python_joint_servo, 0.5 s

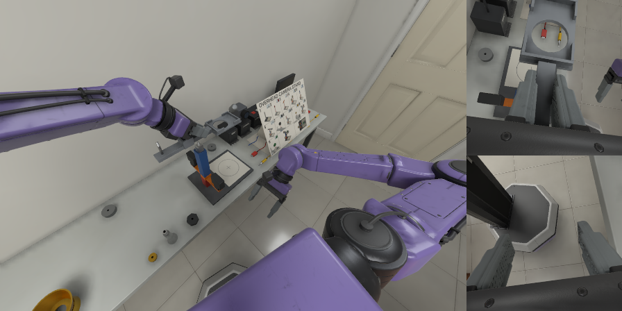R joints 71 102 90 138 97 76 -105, 278 -239 115, -17 60 -78, 96 27 0, 78. L joints 145 7 49 92 6 -37 149, 498 -130 346, 18 -67 -72, -96 -27 0, 22. Torso joints 736. Base. Camera 119 -38 660, 58 -31 -75, -48 -88 0
right.servo_j([1.242, 1.783, 1.566, 2.405, 1.699, 1.330, -1.825])
right.gripper.move(0.078)
left.servo_j([2.524, 0.121, 0.858, 1.614, 0.101, -0.642, 2.602])
left.gripper.move(0.022)
torso.move(0.736)
base.move(0.000, 0.000, 0.000)

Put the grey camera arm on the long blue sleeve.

right.servo_j([1.242, 1.783, 1.565, 2.408, 1.699, 1.328, -1.824])
left.servo_j([2.371, -0.030, 0.852, 1.397, 0.109, -0.633, 2.571])
left.gripper.move(0.011)
